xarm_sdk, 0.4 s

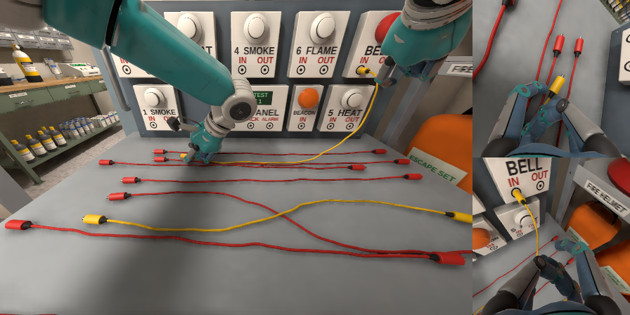R 500 -315 221, 58 -55 -60, -81 -34 -47, 0, tips 0 23 79, 17 0 124, 0 -5 96, -17 0 123. L 542 122 12, 25 58 -77, 29 72 63, 0, tips 0 -24 79, 16 0 123, 0 6 96, -16 0 123. Base. Head 0 32. Camera 165 0 244, 85 0 -53, 0 -100 0
right.set_servo_cartesian([500.4, -314.5, 220.8, -141.9, -40.3, -93.9])
right.set_gripper_position(0)
right.move_thumb(0.0, 23.4, 79.4)
right.move_index(16.7, 0.0, 123.7)
right.move_middle(0.0, -5.4, 96.2)
right.move_ring(-16.6, 0.0, 123.3)
left.set_servo_cartesian([541.8, 122.0, 12.1, 140.6, 0.7, 157.5])
left.set_gripper_position(0)
left.move_thumb(0.0, -23.5, 79.5)
left.move_index(16.5, 0.0, 123.1)
left.move_middle(0.0, 5.5, 96.0)
left.move_ring(-15.8, 0.0, 123.5)
base.move(0.0, 0.0, 0.0)
head.move(0.0, 31.9)

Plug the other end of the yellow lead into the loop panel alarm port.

right.set_servo_cartesian([501.4, -314.2, 220.6, -142.0, -40.3, -93.9])
right.move_thumb(0.0, 23.4, 85.4)
right.move_index(17.4, 0.0, 123.0)
right.move_middle(0.0, -11.3, 86.6)
right.move_ring(-16.8, 0.0, 123.4)
left.set_servo_cartesian([541.1, 123.0, 13.8, 141.1, 0.8, 158.0])
left.move_thumb(0.0, -23.6, 83.6)
left.move_index(17.0, 0.0, 123.3)
left.move_middle(0.0, 11.8, 86.0)
left.move_ring(-17.1, 0.0, 122.9)
base.move(-0.2, 0.0, 0.0)
